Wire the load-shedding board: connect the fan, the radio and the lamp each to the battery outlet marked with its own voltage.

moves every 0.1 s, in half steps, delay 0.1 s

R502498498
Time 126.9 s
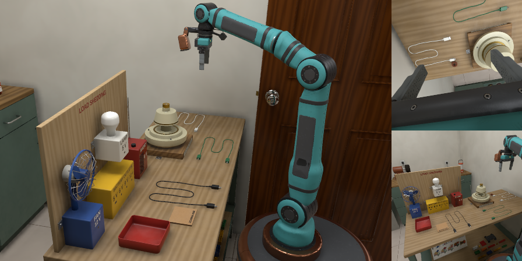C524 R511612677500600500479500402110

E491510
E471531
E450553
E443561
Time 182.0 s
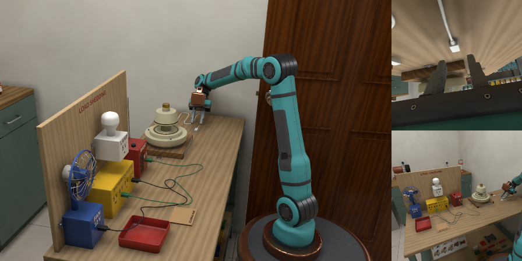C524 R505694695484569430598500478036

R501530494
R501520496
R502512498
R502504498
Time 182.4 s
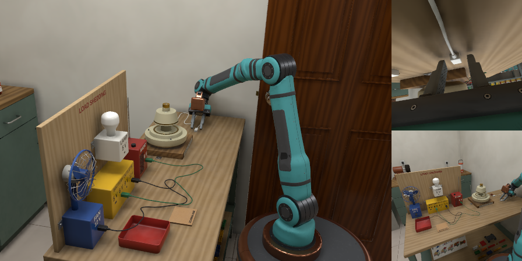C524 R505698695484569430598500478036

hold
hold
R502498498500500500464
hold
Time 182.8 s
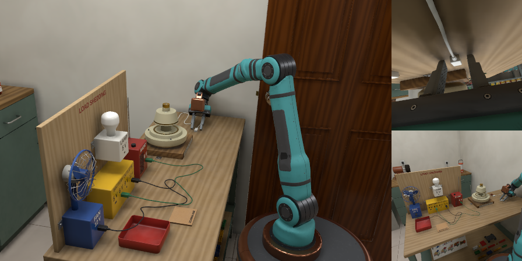C524 R505699695484569430598500478023

hold
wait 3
R502492498502500502500
R502482500504500501500
R502464500510500498500
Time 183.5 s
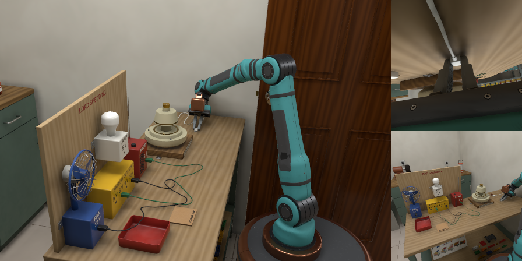C524 R505698695484570430598500478015

R502448498514500497500
R504438489518504496500
R507438478518508496500
R513454458515516494500
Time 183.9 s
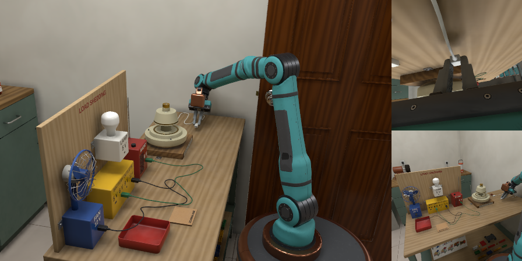C524 R506690694485576436597500477015

R517470434513522495500
R520482405511528495500
R519484383511532494500
R512484365511532494500
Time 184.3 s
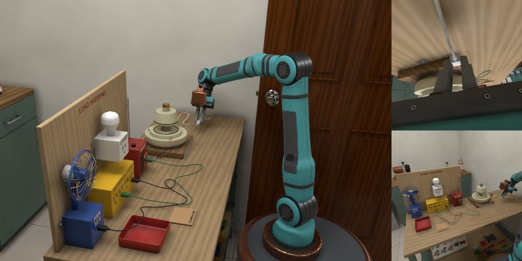C524 R508685681479581445593499463015

R503484355509532496500
R490484349508532498500
R481484346508534498500
R472484345507534500500
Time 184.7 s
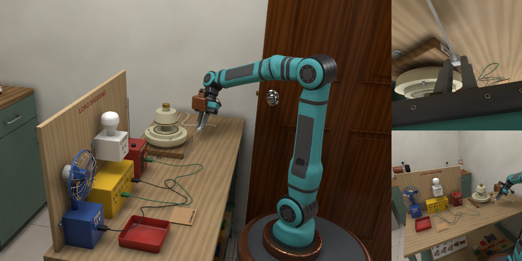C524 R508682656472585455584499445015

R467486348506534501500
R466486349504532502500
R465488353503532503500
R464488357503532503500
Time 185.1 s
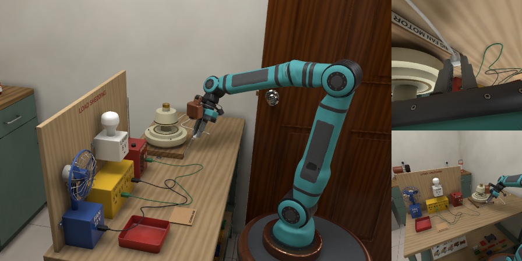C524 R502680628464587466570501429015

R462490363502530504500
R459492369500530506500
R456494373501528506500
R454496376501528506500
